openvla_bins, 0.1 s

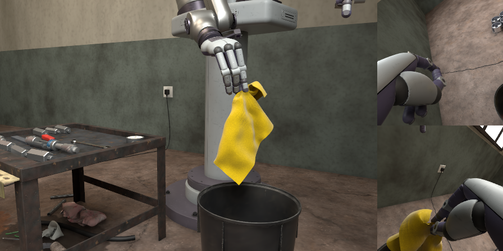R 120 -89 689, 29 95 -9, 7 -12 -99, 0, tips 18 45 138, 23 59 139, 5 46 134, -12 50 132. L 311 -206 578, 0 99 17, 37 -15 92, 0, tips 36 -86 104, 29 -124 133, 6 -28 83, -11 -25 77. Camera 211, 0 -99 -15

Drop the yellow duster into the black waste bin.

134 135 126 128 127 128 1 128 130 126 128 127 127 128 127 127 128 128 128 132 128 125 128 127 128 0 128 128 128 128 128 128 128 128 128 128 128 128
